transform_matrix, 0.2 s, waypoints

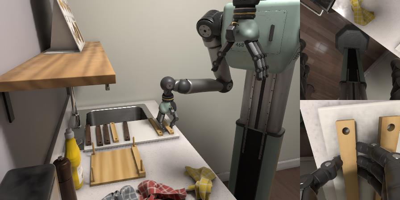R 260 -338 945, 0 0 -100, 87 -49 -1, 19, tips 0 -20 145, 23 16 146, 0 16 146, -23 16 146. L 406 63 1327, 0 0 -100, 0 -100 0, 126, tips 0 76 145, 23 -74 147, 0 -74 147, -23 -74 147. Base. Camera 1057 343 1465, -66 -67 -33, -71 70 -1
right matrix: 0.490 0.872 -0.005 0.260 0.872 -0.490 0.003 -0.338 0.001 -0.006 -1.000 0.945; gripper: 0.019; thumb: 0.000 -0.020 0.145; index: 0.023 0.016 0.146; middle: 0.000 0.016 0.146; ring: -0.023 0.016 0.146
left matrix: 1.000 0.001 -0.002 0.406 0.001 -1.000 0.001 0.063 -0.002 -0.001 -1.000 1.327; gripper: 0.126; thumb: 0.000 0.076 0.145; index: 0.023 -0.074 0.147; middle: 0.000 -0.074 0.147; ring: -0.023 -0.074 0.147
base: 0.000 0.000 0.000

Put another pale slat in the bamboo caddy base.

right gripper: 0.004; thumb: 0.000 0.007 0.131; index: 0.023 0.002 0.141; middle: 0.000 0.002 0.141; ring: -0.023 0.002 0.141
left matrix: 1.000 0.001 -0.001 0.406 0.001 -1.000 0.001 0.063 -0.001 -0.001 -1.000 1.327
